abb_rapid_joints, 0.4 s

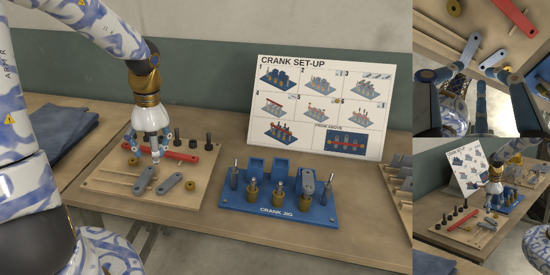R joints -46 21 -54 121 23 48 68, 428 -1 105, 0 0 -100, 1 -100 0, 35, tips 0 -43 146, 14 8 147, -15 9 146. Torso joints 513. Base. Camera -106 -269 537, 81 20 -54, 24 -97 0
MoveAbsJ [-46.1,21.0,-53.6,121.5,22.9,48.1,68.2], vmax, fine, tool0;
g_MoveTo 35.1;
Set_thumb [0.0,-42.7,146.3];
Set_index [14.4,8.4,147.0];
Set_middle [-14.7,8.8,146.4];
Set_torso [513.3];
Set_base [0.0,0.0,0.0];

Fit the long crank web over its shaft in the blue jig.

MoveAbsJ [-42.7,27.4,-46.1,124.3,31.4,40.6,64.7], vmax, fine, tool0;
g_MoveTo 35.2;
Set_thumb [0.0,-42.8,146.2];
Set_index [14.6,8.8,147.3];
Set_middle [-14.9,8.8,146.4];
Set_base [0.0,0.1,0.0];
